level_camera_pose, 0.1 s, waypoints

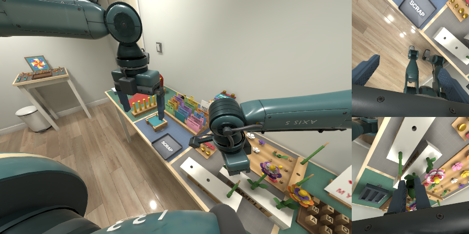R 174 340 186, 36 93 0, -1 0 100, 16. L -99 208 293, 0 100 0, 94 0 -34, 110. Base. Camera 549, 0 62 79, 100 0 0
R543585296536593500499500600016 L475552323500600500594500466110 B500500500

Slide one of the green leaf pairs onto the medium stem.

R544586295536593500499500600014
